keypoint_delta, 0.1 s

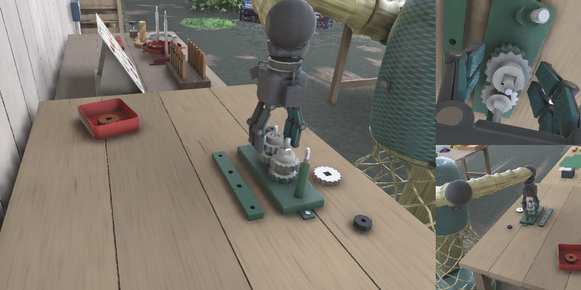R 132 337 613, 0 100 0, 95 0 32, 69. Base. Camera 418, 2 50 86, 100 -4 0

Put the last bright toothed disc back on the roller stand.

R500491500 B500500500
